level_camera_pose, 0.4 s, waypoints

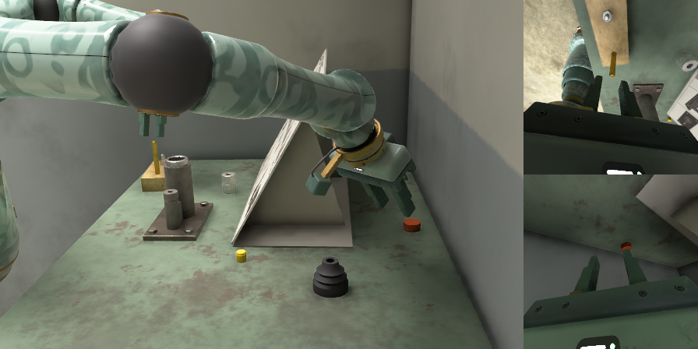R 188 316 785, 44 82 35, -63 1 78, 40. L -248 272 1147, -11 97 -24, 91 1 -41, 28. Base. Camera 400, -1 31 95, 100 5 0
R547579446544582535437501578040 L438568537489597476591501459028 B500500500

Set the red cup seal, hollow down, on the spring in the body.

L438573537
